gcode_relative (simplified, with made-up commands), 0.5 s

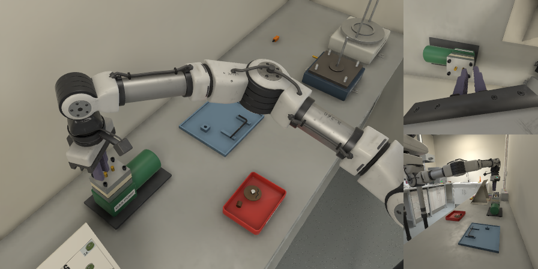R 821 249 188, -1 -1 -100, -32 95 0, 14. Base. Camera 379 533 866, 36 -55 -75, -82 -57 3

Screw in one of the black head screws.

G91 G1 X1.0 Y0.0 Z-17.6 A-0.3 B0.1 C13.8 S14.5
